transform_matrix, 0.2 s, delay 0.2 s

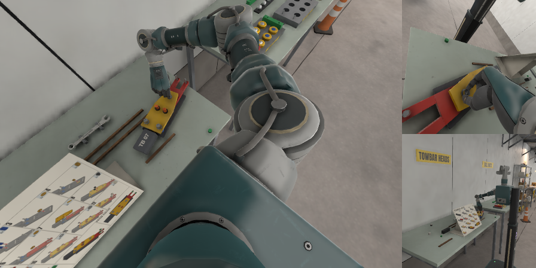R 481 -265 66, -1 -1 -100, -78 63 0, 4, tips 15 33 124, 16 60 125, 6 45 63, -10 43 56, -22 42 51. Base. Head -49 69. Camera 91 -48 639, 23 -27 -93, -76 -65 0
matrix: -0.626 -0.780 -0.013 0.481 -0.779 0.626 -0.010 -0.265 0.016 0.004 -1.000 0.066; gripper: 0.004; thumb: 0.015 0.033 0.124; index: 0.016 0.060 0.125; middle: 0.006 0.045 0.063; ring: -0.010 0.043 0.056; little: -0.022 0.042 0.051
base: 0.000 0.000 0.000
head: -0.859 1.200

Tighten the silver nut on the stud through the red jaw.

matrix: -1.000 -0.020 -0.010 0.478 -0.020 1.000 -0.006 -0.265 0.010 -0.006 -1.000 0.065; gripper: 0.000; thumb: 0.018 0.050 0.119; index: 0.018 0.046 0.120; little: -0.021 0.042 0.051
head: -0.858 1.200
